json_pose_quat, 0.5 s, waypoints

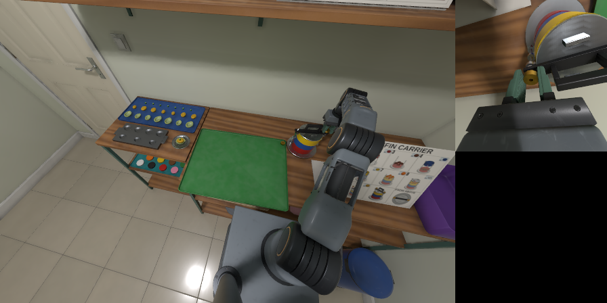R 659 -181 164, 1 0 -100, -2 100 0, 24. Base. Head 14 55. Camera 9 185 744, 55 14 -82, 25 -97 0
{"arm": {"position": [0.659, -0.181, 0.164], "rotation": [0.004, -0.012, 1.000, -0.001], "gripper": 0.024}, "base": [0.000, 0.000, 0.000], "head": [0.253, 0.968]}

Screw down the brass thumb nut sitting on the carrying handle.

{"arm": {"position": [0.659, -0.181, 0.168], "rotation": [0.003, -0.016, 1.000, -0.001], "gripper": 0.039}}
